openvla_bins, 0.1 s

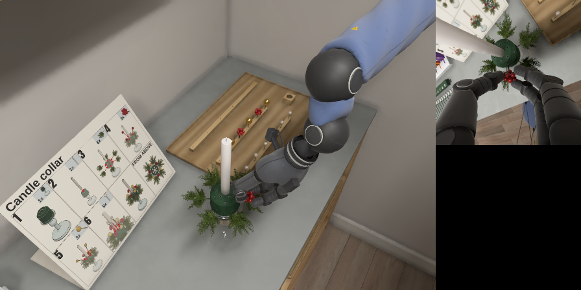R 71 115 818, -44 53 73, 86 2 50, 15, tips 0 -19 176, 15 20 178, -15 16 177. Base. Camera 898, 0 -68 -73

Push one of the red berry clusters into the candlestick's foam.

127 128 129 128 128 128 1 128 128 128 128 128 128 128 128 128 128 128 128
